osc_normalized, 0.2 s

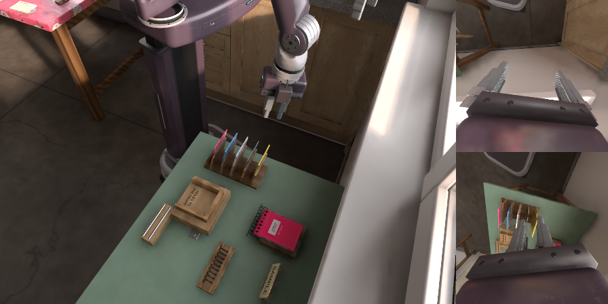R 427 -175 207, -11 -4 -99, 78 62 -12, 22. L 408 311 272, 0 0 -100, 0 100 0, 94. Base. Camera 723 -688 796, -40 46 -79, 75 66 0

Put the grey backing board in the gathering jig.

[0.023, -0.274, -0.188, -0.045, 0.033, -0.423, 0.52, -0.002, 0.003, 0.000, 0.000, 0.000, 0.000, -1.00, 0.000, 0.000, 0.000]
